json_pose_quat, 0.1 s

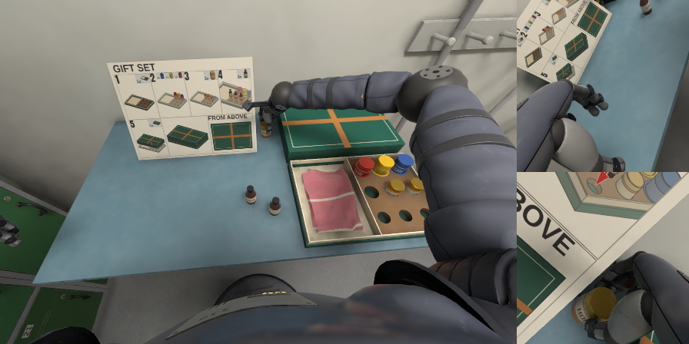R 683 -143 47, 0 0 -100, 100 9 0, 35, tips 15 20 124, 23 71 125, 6 70 125, -10 41 64, -21 39 58. L 268 440 205, 0 0 -100, -70 71 0, 65, tips 15 -7 125, 24 -87 126, 6 -87 125, -10 -40 66, -21 -39 59. Base. Head -10 55. Camera 121 -12 555, 56 -10 -82, -17 -98 0
{"right": {"position": [0.683, -0.143, 0.047], "rotation": [0.002, 0.676, 0.737, -0.001], "gripper": 0.035, "thumb": [0.015, 0.020, 0.124], "index": [0.023, 0.071, 0.125], "middle": [0.006, 0.070, 0.125], "ring": [-0.010, 0.041, 0.064], "little": [-0.021, 0.039, 0.058]}, "left": {"position": [0.268, 0.440, 0.205], "rotation": [0.001, 0.381, -0.925, 0.000], "gripper": 0.065, "thumb": [0.015, -0.007, 0.125], "index": [0.024, -0.087, 0.126], "middle": [0.006, -0.087, 0.125], "ring": [-0.010, -0.040, 0.066], "little": [-0.021, -0.039, 0.059]}, "base": [0.000, 0.000, 0.000], "head": [-0.176, 0.960]}

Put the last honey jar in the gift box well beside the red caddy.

{"right": {"position": [0.683, -0.143, 0.048], "gripper": 0.020, "thumb": [0.016, 0.035, 0.121], "index": [0.023, 0.064, 0.124], "middle": [0.006, 0.063, 0.123], "ring": [-0.010, 0.041, 0.061], "little": [-0.020, 0.040, 0.055]}, "left": {"gripper": 0.066, "ring": [-0.010, -0.041, 0.066]}}
